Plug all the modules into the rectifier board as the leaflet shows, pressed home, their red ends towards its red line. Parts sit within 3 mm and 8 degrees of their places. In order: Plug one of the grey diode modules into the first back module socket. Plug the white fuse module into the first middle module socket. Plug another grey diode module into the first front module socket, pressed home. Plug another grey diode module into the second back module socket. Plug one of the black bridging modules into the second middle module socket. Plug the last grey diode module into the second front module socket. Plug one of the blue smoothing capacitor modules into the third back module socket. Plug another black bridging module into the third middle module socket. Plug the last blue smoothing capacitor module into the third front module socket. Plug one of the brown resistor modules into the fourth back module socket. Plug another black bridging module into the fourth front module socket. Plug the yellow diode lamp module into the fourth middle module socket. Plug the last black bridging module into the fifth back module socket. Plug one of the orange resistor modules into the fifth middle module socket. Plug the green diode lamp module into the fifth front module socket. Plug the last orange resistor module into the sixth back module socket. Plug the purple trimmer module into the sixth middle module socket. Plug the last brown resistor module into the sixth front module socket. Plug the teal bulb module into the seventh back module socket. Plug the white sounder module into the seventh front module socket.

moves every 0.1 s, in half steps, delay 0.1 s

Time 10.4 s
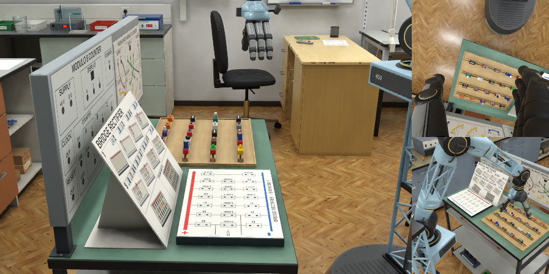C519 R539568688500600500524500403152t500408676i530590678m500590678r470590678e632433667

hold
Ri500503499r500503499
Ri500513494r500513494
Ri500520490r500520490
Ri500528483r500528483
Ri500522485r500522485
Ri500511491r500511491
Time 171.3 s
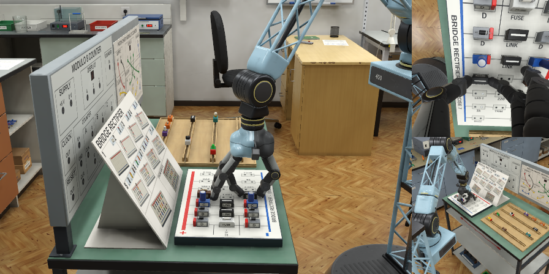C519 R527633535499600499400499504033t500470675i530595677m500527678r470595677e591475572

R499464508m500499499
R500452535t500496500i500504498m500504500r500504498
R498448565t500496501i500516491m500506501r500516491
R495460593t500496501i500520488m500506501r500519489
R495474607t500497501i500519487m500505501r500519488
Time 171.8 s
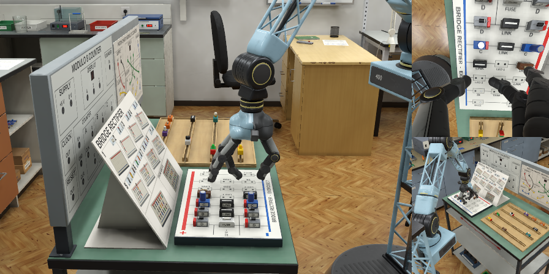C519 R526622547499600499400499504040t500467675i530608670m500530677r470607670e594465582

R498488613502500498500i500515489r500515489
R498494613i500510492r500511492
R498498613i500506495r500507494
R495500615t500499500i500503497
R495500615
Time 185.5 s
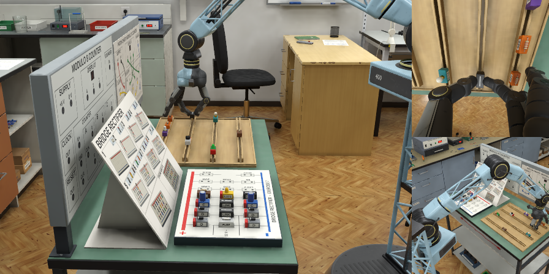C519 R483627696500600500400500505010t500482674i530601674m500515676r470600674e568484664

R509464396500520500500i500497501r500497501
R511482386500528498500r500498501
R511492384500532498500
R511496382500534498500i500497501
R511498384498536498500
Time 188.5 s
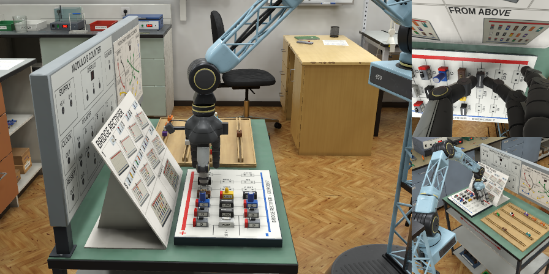C519 R496629548500600497503503600010t500482674i530595676m500515676r470595676e585488567

hold
R502504502502500500500
R502510502
R502516500
R500520500
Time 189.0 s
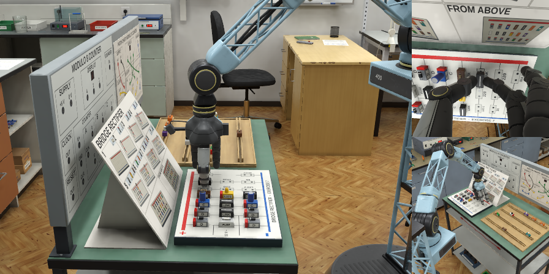C519 R497631548500600498503502600010t500482674i530595676m500515676r470595676e585489566

R500528502
R502536502
R502538502
R504540501
R502534502
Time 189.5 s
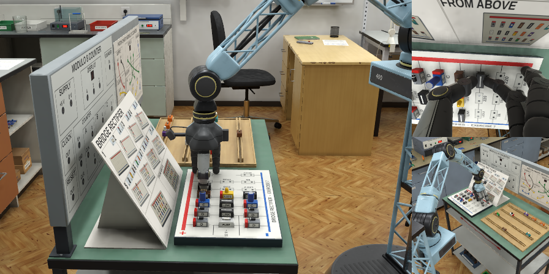C519 R496634548499600497504503600010t500483674i530595676m500516676r470595676e583491566

R502524502
R502508502
R502500502
R502500502
hold
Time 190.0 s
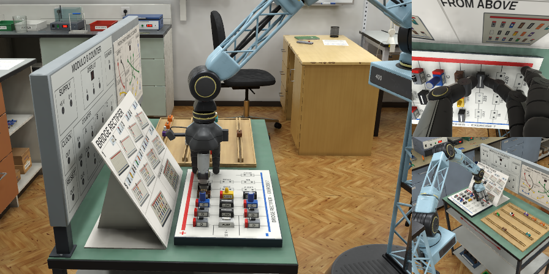C519 R496634548500600497504503600010t500482674i530595676m500516676r470595676e584491566

hold
R502500502t500518492m500472486
R502498502t500501500m500499500
R502498502t500499500m500500501
R502494502m500501500
R501482504t500500499
R499464508m500500499
R490450531500504500500t500496500i500502499m500505500r500502499
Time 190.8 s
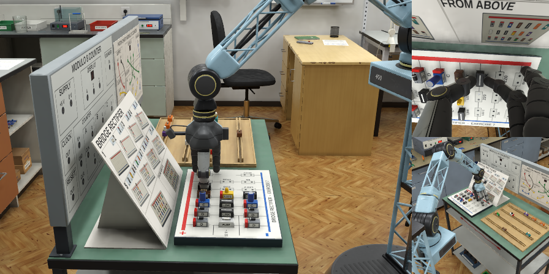C519 R497632549500600498504502600014t500480674i530595676m500517677r470595676e585488567

R483446558500510500500t500490501i500515492m500510501r500515492
R476460587500518500500t500486501i500517491m500514501r500517491
R472474601500526500500t500488501i500516490m500511501r500516490
R469488606502532498500i500515489m500507501r500516489
R469494604502536498500t500496501i500513490r500513490
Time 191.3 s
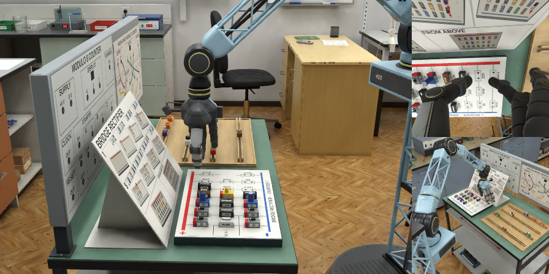C519 R491621568499600498519502598040t500467675i530612667m500531678r470612667e583482576

R469496602502538500500m500502500
R472498601500538500500i500505496r500503497
R474500597500538500500r500504496
R475502595502538500500
R473500591502536500500i500501499
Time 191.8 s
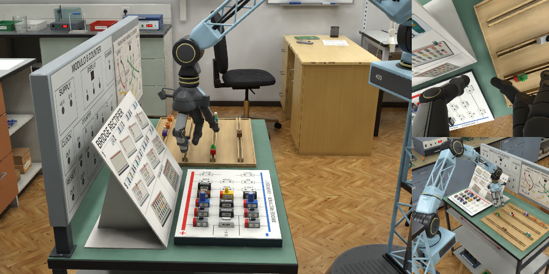C519 R484621594499600498551502586046t500464676i530624658m500533678r470621660e576484584

R474500589500536500500r500505496
R474498589500538500500
R476500587502538500500r500503497
R476500587502538500500
R474500587500536500500
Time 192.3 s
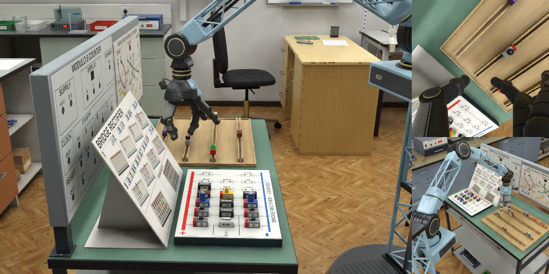C519 R477621617499600500577501564046t500464676i530625657m500533678r470625656e570489593

R473498591500538500500
R473500591502538500500
R473500591502538500500
R473500595500536500500
R474502601500536500500
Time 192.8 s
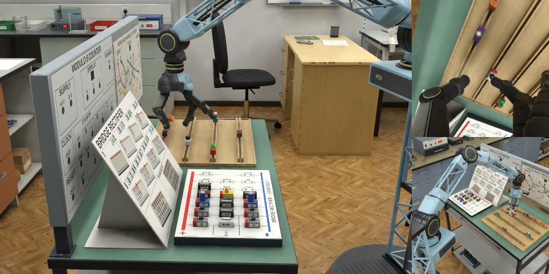C519 R470621641500600500594500534046t500464676i530625657m500533678r470625656e562496604

R471500604500536500500
R471502604500536500500r500499501
R469504606500534502500
R471510603502526502500
R473516591502518500500
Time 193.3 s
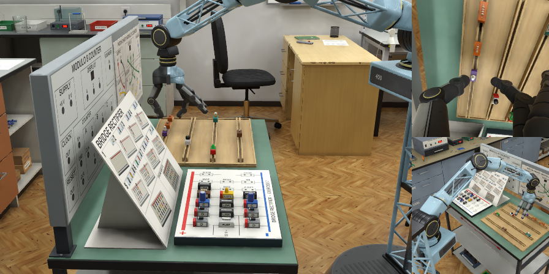C519 R462621668500600500600500502046t500464676i530625657m500533678r470625657e554507620

R483526558500510500500
R493532529
R499522506
hold
hold
